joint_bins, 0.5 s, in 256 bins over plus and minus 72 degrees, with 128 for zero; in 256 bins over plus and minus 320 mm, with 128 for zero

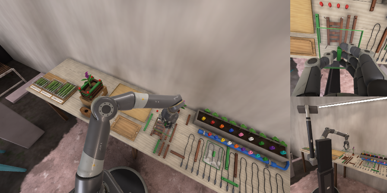R joints 45 54 -65 90 -105 -83 -119, 105 -600 246, 0 -1 -100, -92 -40 0, 9, tips 0 -16 175, 30 12 176, 0 17 178, -30 14 177. Torso joints 835. Base. Camera -52 -163 1139, 39 -43 -81, -68 -73 6

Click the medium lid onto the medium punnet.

109 123 122 143 126 134 126 0 128 128 128 128 128 128 128 128 128 128 128 128 128 128 128 128
